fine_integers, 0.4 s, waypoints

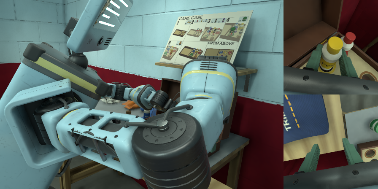R 446 -336 204, 1 1 -100, -39 92 0, 51. L 646 -18 100, 72 -44 -54, -53 -85 0, 36. Base. Camera 104 -770 477, 33 91 -25, 94 -33 3
44557,-33573,20396,-6161,30742,74,5069,64574,-1757,10012,24482,-7034,13437,3562,0,0,0

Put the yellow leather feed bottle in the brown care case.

44544,-33566,20404,-6161,30740,78,5069,64438,-1787,9749,24467,-7040,13448,2897,1,-11,4
